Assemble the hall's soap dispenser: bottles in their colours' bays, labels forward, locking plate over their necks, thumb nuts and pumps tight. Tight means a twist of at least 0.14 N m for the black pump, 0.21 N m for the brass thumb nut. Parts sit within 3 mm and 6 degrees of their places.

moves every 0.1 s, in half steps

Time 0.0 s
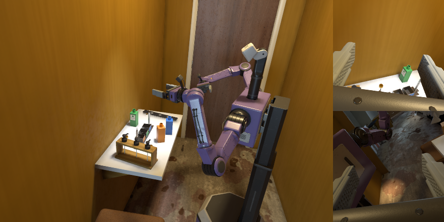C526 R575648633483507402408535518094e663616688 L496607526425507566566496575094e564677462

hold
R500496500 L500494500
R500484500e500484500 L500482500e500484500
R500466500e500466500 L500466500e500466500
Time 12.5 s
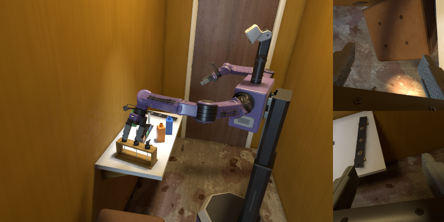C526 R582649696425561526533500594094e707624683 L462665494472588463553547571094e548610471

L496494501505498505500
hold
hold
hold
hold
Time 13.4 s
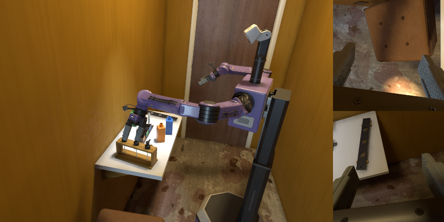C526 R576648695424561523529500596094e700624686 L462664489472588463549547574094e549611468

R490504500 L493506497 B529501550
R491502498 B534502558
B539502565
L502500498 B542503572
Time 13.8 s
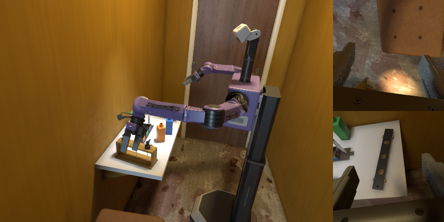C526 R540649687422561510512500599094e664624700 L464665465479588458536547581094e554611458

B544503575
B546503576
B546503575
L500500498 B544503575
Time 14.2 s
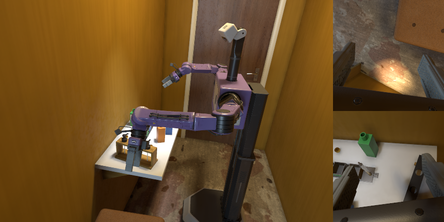C526 R496649667422562492490500599094e614624708 L473665433489588455516547587094e562611448

L502500498500498500500 B541503570
B538503563
B533502554
L500498502 B527502544
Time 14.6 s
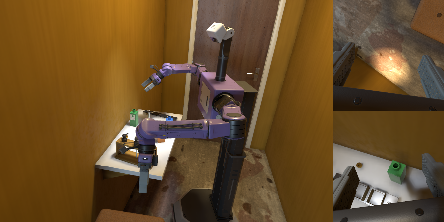C526 R463649642425562477470500595094e571624706 L486665408499589454498546589094e571611440

B520501533
R505498503 B513501522
L503496503500502500500 B506501510
R507498505 L501496504
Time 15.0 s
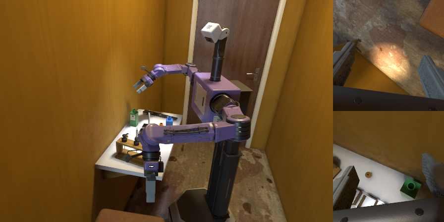C526 R452649632427562471463500593094e555624703 L492665400502589454492546588094e574611438

R505498505
hold
hold
hold
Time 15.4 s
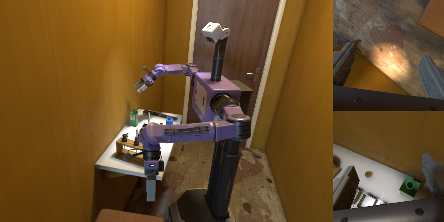C526 R453649632427561471463500593094e556624703 L492665401502589454493546588094e574610438

hold
hold
hold
hold
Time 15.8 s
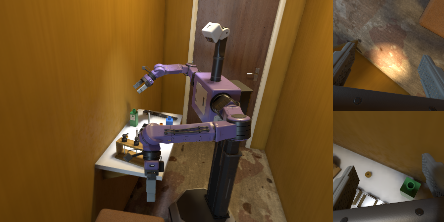C526 R453649632427561471463500593094e556624703 L492665400502589454493546588094e574610438

hold
R510508490500490500476 B500500500
R523520476500478500500
R543538455502460498500
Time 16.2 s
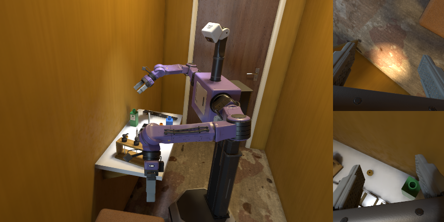C526 R454650630428562467458500591070e557625703 L492665400502589454493546588094e574610438

R560552439502444498500
R577566423502430498500
R589574412502418498500
R596580409502412498500
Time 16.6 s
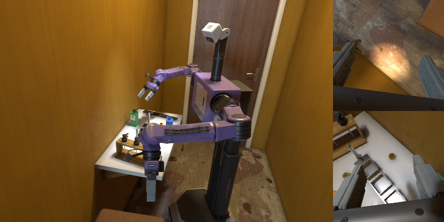C526 R467662618448563443425499567070e560625703 L492665400502589454493546588094e574610438

R600580408502410498500
R603582409502410498500
R602580414503410497500
R595574423502418500500
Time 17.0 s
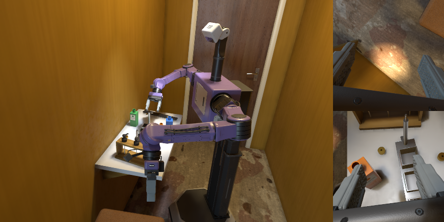C526 R486676601487565425401500516070e550626702 L492665400502589453493546588094e574610438

R584564436502428500500
R563550453502444500500
R544534468502462500500
R523518483502480500500
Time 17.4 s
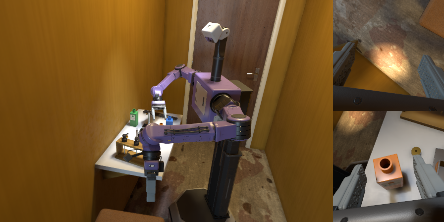C526 R499687592516566427402500478070e536627698 L492665400502589454493546588094e574610438

R511506493500492500500
hold
hold
hold
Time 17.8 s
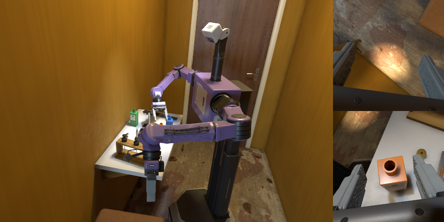C526 R500687591519566427403500475070e535627698 L492665400502589454493546588094e574610438

R501512496
R502526489500498500500
R503546479
R504560472500498500500e460522478
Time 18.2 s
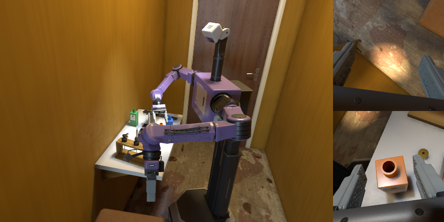C526 R500693588520566427403500474070e532628696 L492665400502589454493546588094e574610438

R506568470
R508566472
R505552478
R503534487
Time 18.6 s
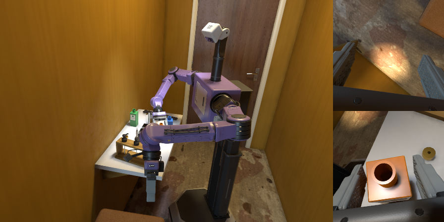C526 R502704583520566427404500474070e525632692 L492665400502589454493546588094e574611438

hold
hold
R500500500
R500500500500500500460
R500500500500500500460
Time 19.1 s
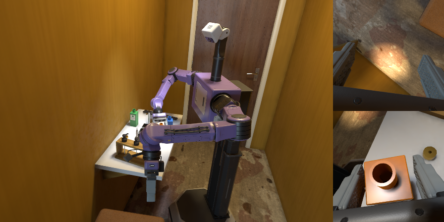C526 R502705583520566427404500474059e524633691 L492665400502589454493546588094e574610438

R500500500500500500460
R500500500500500500490
R500500500500500500490
R500500500500500500490
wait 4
R500490500
R498478500500502500500
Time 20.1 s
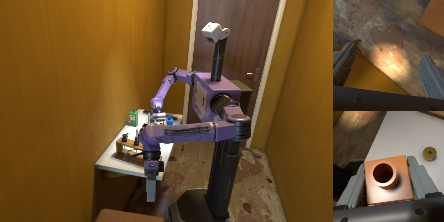C526 R502704583520566427403500474054e524633691 L492665400502589454493546588094e574611438

R492458500500514500500
R481446498500528500500
R469446497502548500500
R458454497502560500500
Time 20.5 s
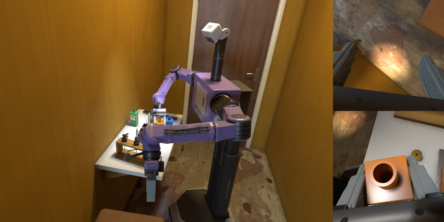C526 R497696583504567426400500494054e528630694 L492665400502589454493546588094e574610438

R454460498500568500500
R452466498498570500500
R453472500498568500500
R451476501498568500500e495514495
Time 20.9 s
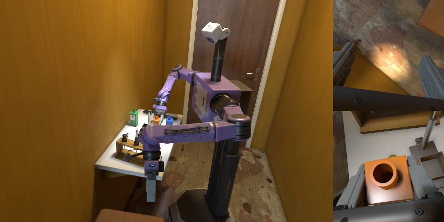C526 R489690582473567431407500536054e531628696 L492665400502589454493546588094e574610438

R441484503500578500500
R428488506500592500500
R418488508498604502500
R412490510498612502500
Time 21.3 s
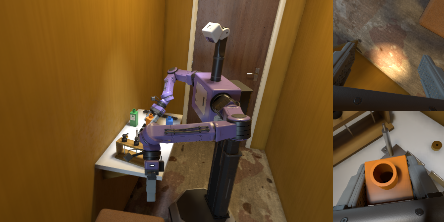C526 R476688583440567456441500581054e522633691 L492665400502588453493547588094e574610438

R415496513498616502500e378534384
R419502514500616502500
R435510513500602500500
R453518509500580500500
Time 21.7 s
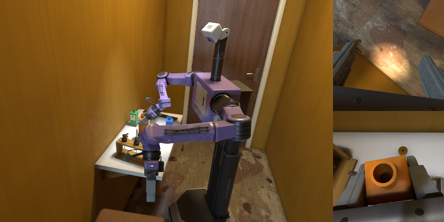C526 R462688585425566503505501600054e502637669 L492665400502589454493546588094e574610438

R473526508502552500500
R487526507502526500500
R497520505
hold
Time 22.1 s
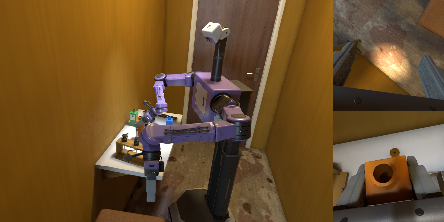C526 R459693586426566516521500598054e497638659 L492665400502589454493546588094e574610438

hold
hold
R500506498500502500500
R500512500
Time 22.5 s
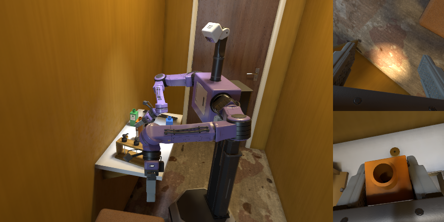C526 R459693586427566517522500598054e497638659 L492665400502589454493546588094e574610438

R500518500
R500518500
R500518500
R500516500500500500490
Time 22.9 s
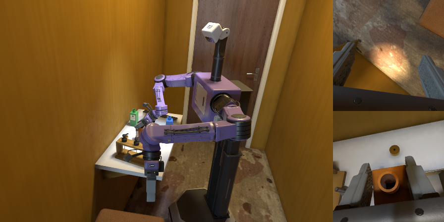C526 R459697586427566517522500598050e497640658 L492665400502589454493546588094e574610438

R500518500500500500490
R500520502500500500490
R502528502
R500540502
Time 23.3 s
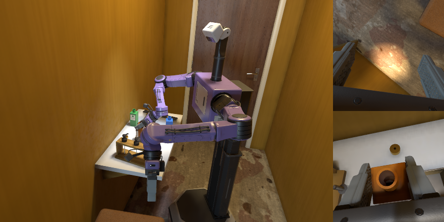C526 R460698586426565516522501598050e498641658 L493664400501589454493546588094e574610438

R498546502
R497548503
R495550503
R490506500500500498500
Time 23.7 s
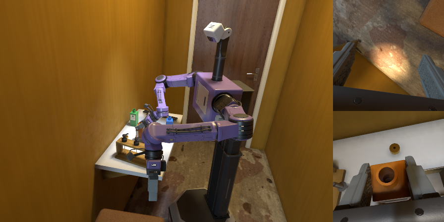C526 R460698585425564517522500598050e497641657 L493664401501589453492546588094e574610438

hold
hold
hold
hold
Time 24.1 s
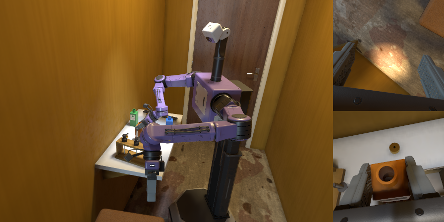C526 R460698585426566517522500598050e497640657 L492664400501589453493546588094e574611438

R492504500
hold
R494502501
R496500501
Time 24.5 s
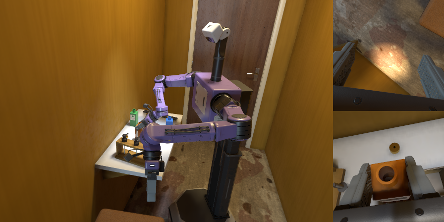C526 R460698585426566517522500598050e497640657 L492665400502589454493546588094e574610438

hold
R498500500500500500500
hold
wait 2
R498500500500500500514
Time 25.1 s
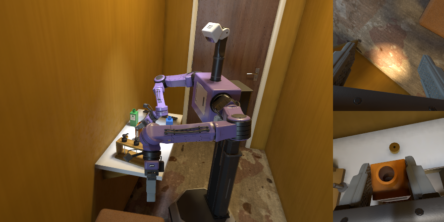C526 R460698585427566517522500598050e497640658 L492665400502589454493546588094e574610438

hold
R500502500
hold
R502498500
